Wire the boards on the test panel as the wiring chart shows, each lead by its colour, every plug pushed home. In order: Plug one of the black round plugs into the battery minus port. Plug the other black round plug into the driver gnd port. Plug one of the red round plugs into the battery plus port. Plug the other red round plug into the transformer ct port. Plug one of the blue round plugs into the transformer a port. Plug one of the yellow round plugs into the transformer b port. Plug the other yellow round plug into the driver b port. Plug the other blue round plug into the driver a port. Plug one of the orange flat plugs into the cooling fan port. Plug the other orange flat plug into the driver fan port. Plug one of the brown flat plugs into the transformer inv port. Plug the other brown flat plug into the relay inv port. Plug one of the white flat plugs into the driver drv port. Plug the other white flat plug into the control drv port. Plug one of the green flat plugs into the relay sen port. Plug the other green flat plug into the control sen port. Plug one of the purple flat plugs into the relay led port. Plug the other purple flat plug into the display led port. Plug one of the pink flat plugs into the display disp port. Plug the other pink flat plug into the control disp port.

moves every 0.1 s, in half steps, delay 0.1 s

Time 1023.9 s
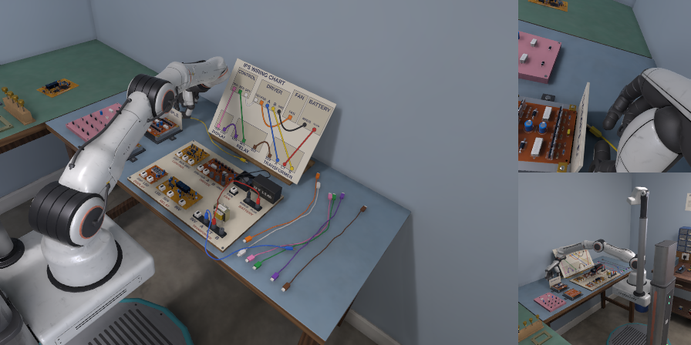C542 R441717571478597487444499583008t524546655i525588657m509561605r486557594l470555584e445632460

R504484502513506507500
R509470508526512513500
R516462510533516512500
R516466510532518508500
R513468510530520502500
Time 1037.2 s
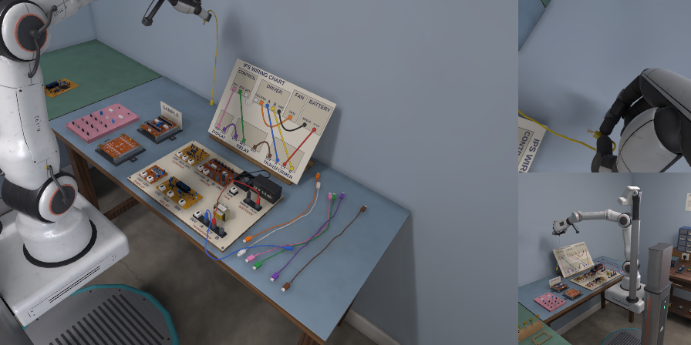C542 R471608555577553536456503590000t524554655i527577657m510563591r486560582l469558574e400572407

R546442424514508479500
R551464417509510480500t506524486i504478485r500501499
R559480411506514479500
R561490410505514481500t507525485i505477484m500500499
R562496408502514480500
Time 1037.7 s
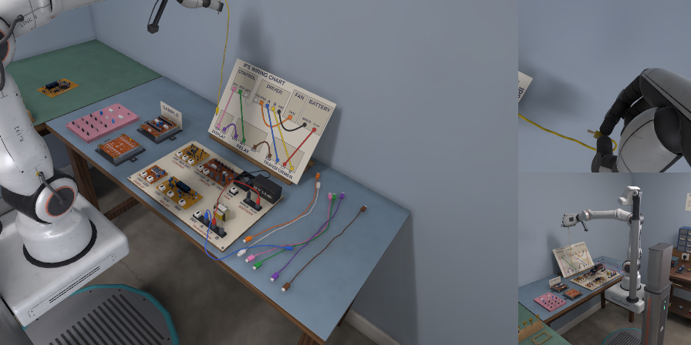C542 R484594535588532535463501593000t523554655i527577657m510563591r486561581l469558573e393571391

R564498407502514480500t507526484i505476483r500500499l500501499
R565498409500514482500
R566496407500514482500
R568496406500516482500t507527483m500501499r499501499
R567496405499516483500
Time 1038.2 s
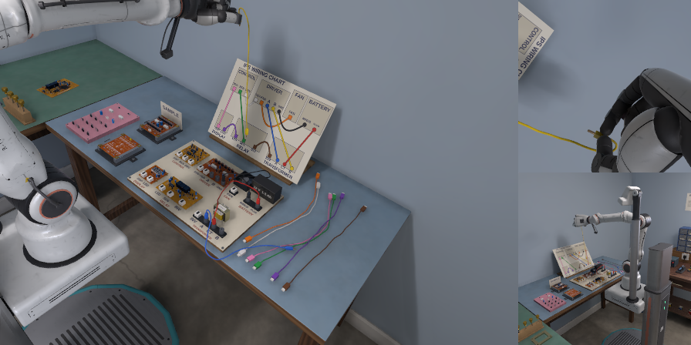C542 R501592508596513524476504597000t523554655i526577657m510563590r486561580l469559572e382573381

R568496403499516483500
R568496403497516484500
R570496405497516484500
R568494403497516484500
R565494406496514485500
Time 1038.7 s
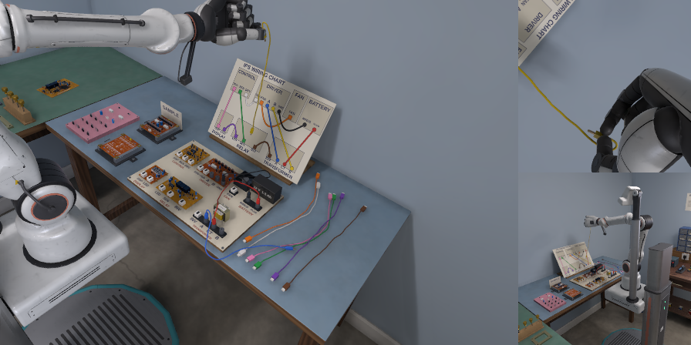C542 R518591483599497511489507599000t523554655i526577657m510564589r485561580l469559572e376575382

R564496407494514487500
R565496406493516485500
R564496407494514487500
R564496407493514488500
R564496407491514489500
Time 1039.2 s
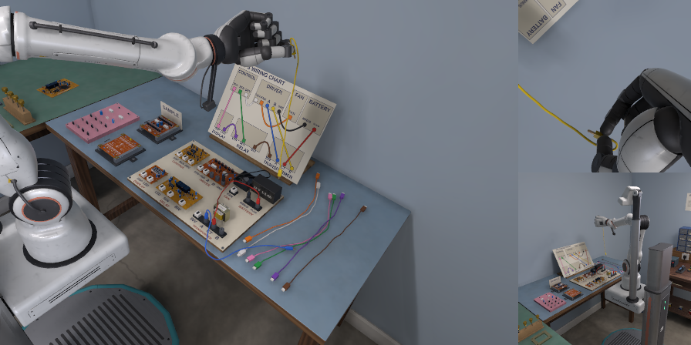C542 R533589461599486502500513599000t523554655i526577657m510564589r485561580l469559572e375574388

R562496408491512489500
R562496408491510489500
R563496410492510491500
R564498407491510492500
R561498410491508492500
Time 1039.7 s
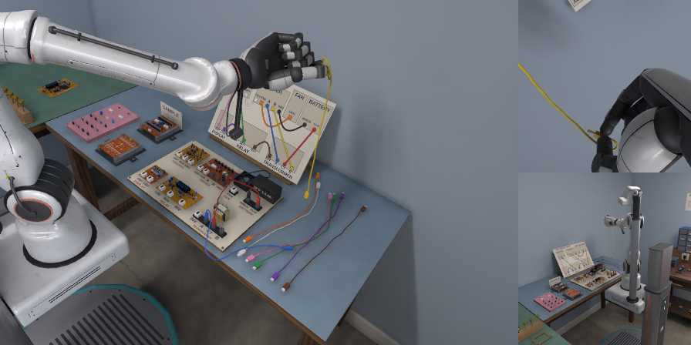C542 R552588433597475494511521597000t523554655i526577657m510564589r485561580l469559572e386572395

R562502411491506492500t508527483
R562508411489504493500t508527484
R563518413489502496500t508525485i505478485m500500499
R560528415490500498500t507523486i505480486r500500499l500500499
R558544419490498500500t507519489i504483489
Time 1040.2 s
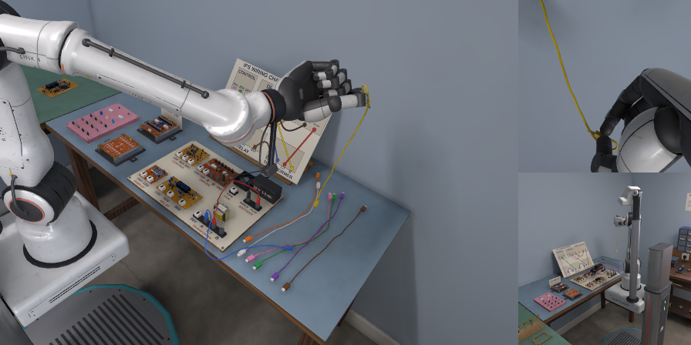C542 R567590411595470494515529594000t524554655i526577657m510564589r485561580l469559572e400571396

R554558427491496505500t506515492i503487492m500500499r500501498l500501499
R541574443492494506500t505514492i502489493r500501499
R527588460494490508500t504513493i502490494l501500500
R511598478494488512500t503514493i502489494m500500501
R492596496496486514500t502513493i502490494r500500501l501499501
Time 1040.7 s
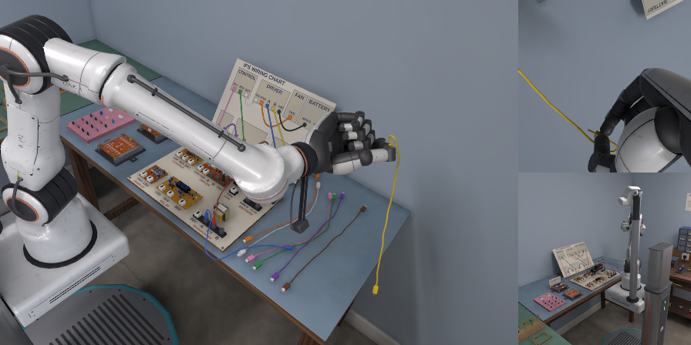C542 R580608394597474503507537592000t528553655i526577657m510564588r486562578l468560571e420575389

R466592512497482515500t501514493i502489494
R456572515496484514500t501515492i502488493
R469540510498490510500t502518490i503485491
Rt502521488i504483489
Rt502522487i504481488
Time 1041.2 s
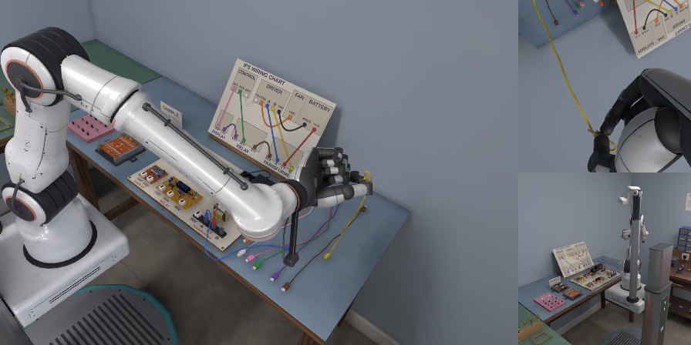C542 R574630396598485516491540591000t528554655i526577657m510564589r486562579l468559572e425577386

Rt501518490i502485491m500500499r500500499l501501499
Rt501513493i502489494r500501498
Rr500500499
R498496504l500499500
R497496505m499500501l500499501
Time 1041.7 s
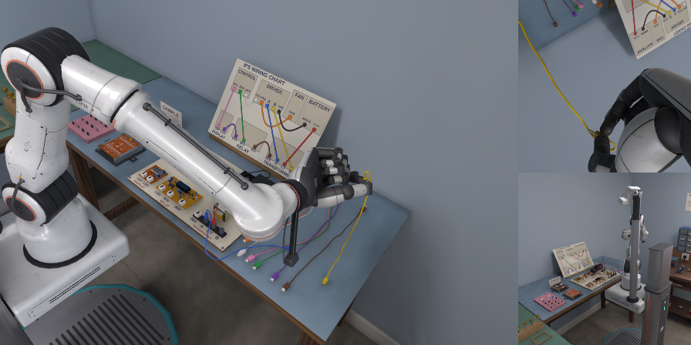C542 R574630396598486517490540591000t527554655i526577657m510564588r486562578l469560571e425577386

hold
hold
hold
hold
R459514516498492504500
